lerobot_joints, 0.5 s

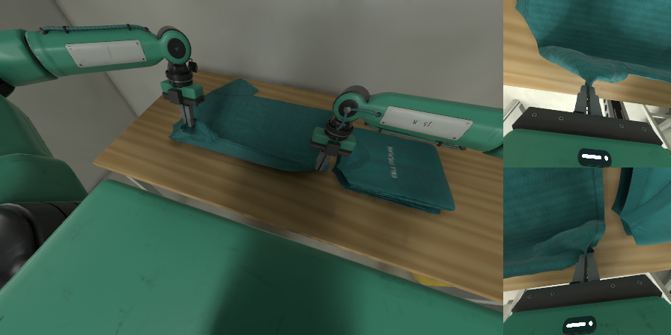R joints 93 32 -100 108 -76 84 -105, 479 -94 85, -25 1 -97, -1 -100 -1, 3. L joints 114 65 -114 114 108 -94 45, 463 356 159, -25 0 -97, -2 -100 0, 4. Torso joints 569. Base. Head 18 57. Camera 121 23 546, 51 17 -84, 31 -95 0
{"right_j1.pos": 93.0, "right_j2.pos": 32.3, "right_j3.pos": -99.9, "right_j4.pos": 108.1, "right_j5.pos": -75.9, "right_j6.pos": 84.5, "right_j7.pos": -105.4, "right_grip.pos": 3, "left_j1.pos": 113.9, "left_j2.pos": 65.4, "left_j3.pos": -113.8, "left_j4.pos": 113.9, "left_j5.pos": 108.4, "left_j6.pos": -94.5, "left_j7.pos": 44.7, "left_grip.pos": 3, "t1.pos": 569.1, "forward.pos": 0.0, "left.pos": 0.0, "turn_left.pos": 0.0, "pan.pos": 18.3, "tilt.pos": 57.1}

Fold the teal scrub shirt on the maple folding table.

{"right_j1.pos": 91.9, "right_j2.pos": 29.5, "right_j3.pos": -98.7, "right_j4.pos": 97.6, "right_j5.pos": -69.9, "right_j6.pos": 89.6, "right_j7.pos": -112.8, "right_grip.pos": 0, "left_j1.pos": 112.2, "left_j2.pos": 54.3, "left_j3.pos": -116.0, "left_j4.pos": 96.5, "left_j5.pos": 114.4, "left_j6.pos": -97.5, "left_j7.pos": 37.1, "left_grip.pos": 0, "t1.pos": 564.8, "forward.pos": 0.0, "left.pos": 0.2, "turn_left.pos": 0.0, "pan.pos": 18.3, "tilt.pos": 57.1}
